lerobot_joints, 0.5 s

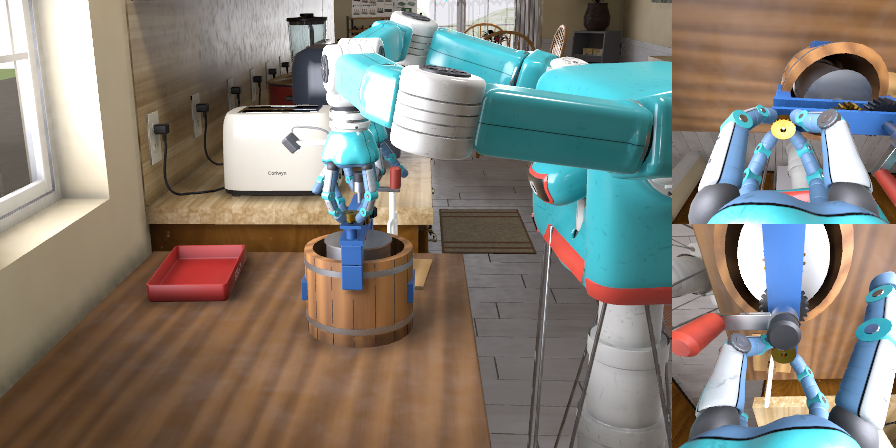R joints 102 48 -81 103 107 -86 127, 428 -117 220, 0 0 -100, 61 -79 0, 23, tips 0 -18 123, 96 0 109, 0 19 123, -93 0 111. L joints 97 34 -70 90 -81 94 27, 448 50 220, 0 0 -100, 65 -76 0, 24, tips 0 18 123, 19 0 123, 0 -19 123, -18 0 123. Torso joints 435. Base. Camera 455 1204 534, 1 -96 -28, -100 -1 -3
{"right_j1.pos": 101.9, "right_j2.pos": 48.1, "right_j3.pos": -80.7, "right_j4.pos": 103.0, "right_j5.pos": 106.6, "right_j6.pos": -85.6, "right_j7.pos": 127.2, "right_grip.pos": 19, "right_thumb_x.pos": 0.0, "right_thumb_y.pos": -18.3, "right_thumb_z.pos": 123.1, "right_index_x.pos": 95.5, "right_index_y.pos": 0.0, "right_index_z.pos": 108.8, "right_middle_x.pos": 0.0, "right_middle_y.pos": 18.5, "right_middle_z.pos": 122.9, "right_ring_x.pos": -93.1, "right_ring_y.pos": 0.0, "right_ring_z.pos": 111.3, "left_j1.pos": 96.6, "left_j2.pos": 33.7, "left_j3.pos": -70.3, "left_j4.pos": 89.8, "left_j5.pos": -80.7, "left_j6.pos": 94.2, "left_j7.pos": 27.4, "left_grip.pos": 19, "left_thumb_x.pos": 0.0, "left_thumb_y.pos": 18.3, "left_thumb_z.pos": 122.8, "left_index_x.pos": 19.0, "left_index_y.pos": 0.0, "left_index_z.pos": 123.3, "left_middle_x.pos": 0.0, "left_middle_y.pos": -18.9, "left_middle_z.pos": 123.1, "left_ring_x.pos": -18.1, "left_ring_y.pos": 0.0, "left_ring_z.pos": 122.7, "t1.pos": 435.4, "forward.pos": 0.0, "left.pos": 0.0, "turn_left.pos": 0.0}

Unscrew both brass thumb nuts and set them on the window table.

{"right_j1.pos": 97.7, "right_j2.pos": 47.3, "right_j3.pos": -75.0, "right_j4.pos": 103.0, "right_j5.pos": 103.8, "right_j6.pos": -89.8, "right_j7.pos": 71.5, "right_grip.pos": 3, "right_thumb_x.pos": 0.0, "right_thumb_y.pos": -1.6, "right_thumb_z.pos": 114.1, "right_index_x.pos": 87.6, "right_index_y.pos": 0.0, "right_index_z.pos": 115.9, "right_middle_x.pos": 0.0, "right_middle_y.pos": -5.5, "right_middle_z.pos": 109.6, "right_ring_x.pos": -87.2, "right_ring_y.pos": 0.0, "right_ring_z.pos": 115.9, "left_j1.pos": 99.2, "left_j2.pos": 34.6, "left_j3.pos": -73.8, "left_j4.pos": 90.2, "left_j5.pos": -78.5, "left_j6.pos": 91.4, "left_j7.pos": 84.1, "left_grip.pos": 4, "left_thumb_x.pos": 0.0, "left_thumb_y.pos": 8.8, "left_thumb_z.pos": 118.2, "left_index_x.pos": 2.8, "left_index_y.pos": 0.0, "left_index_z.pos": 114.5, "left_middle_x.pos": 0.0, "left_middle_y.pos": -3.2, "left_middle_z.pos": 115.0, "left_ring_x.pos": -4.8, "left_ring_y.pos": 0.0, "left_ring_z.pos": 115.7, "t1.pos": 435.3, "forward.pos": 0.0, "left.pos": 0.0, "turn_left.pos": 0.0}
